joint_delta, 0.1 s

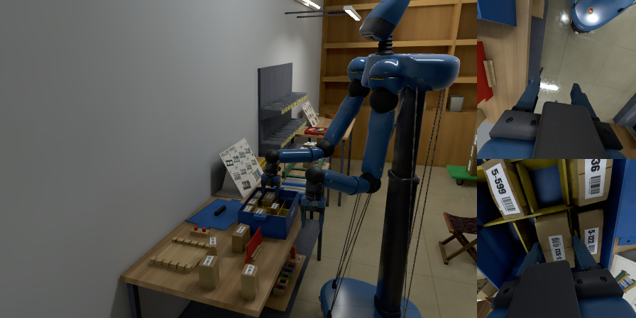R joints -26 26 70 -2 -94 -50, 551 2 951, 5 -2 -100, 97 -26 5, 62. L joints 31 0 113 0 -113 -136, 374 395 994, 0 0 -100, -97 25 0, 62. Torso joints 824. Base. Camera 548 1733 1700, 9 -95 -30, -100 -9 -2

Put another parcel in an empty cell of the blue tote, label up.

R500499512500488500512 L500500501500500500500 B500500500
